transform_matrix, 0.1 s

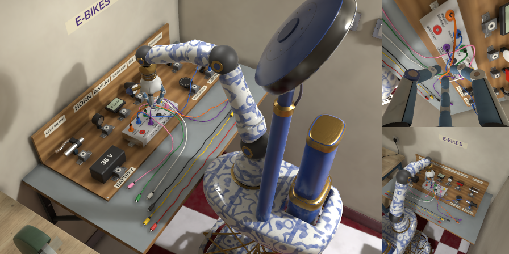R 529 -21 170, 0 -8 -100, 54 -84 7, 21, tips 0 -18 147, 16 10 147, -17 9 147. Base. Camera -315 997 1387, 38 -58 -72, -84 -54 -1
matrix: 0.842 0.539 0.000 0.529 0.538 -0.839 -0.081 -0.021 -0.044 0.068 -0.997 0.170; gripper: 0.021; thumb: 0.000 -0.018 0.147; index: 0.016 0.010 0.147; middle: -0.017 0.009 0.147
base: 0.000 0.000 0.000

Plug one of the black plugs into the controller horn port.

matrix: 0.652 0.758 -0.006 0.507 0.754 -0.649 -0.101 -0.052 -0.081 0.061 -0.995 0.174; thumb: 0.000 -0.018 0.146; index: 0.017 0.010 0.147; middle: -0.016 0.009 0.146
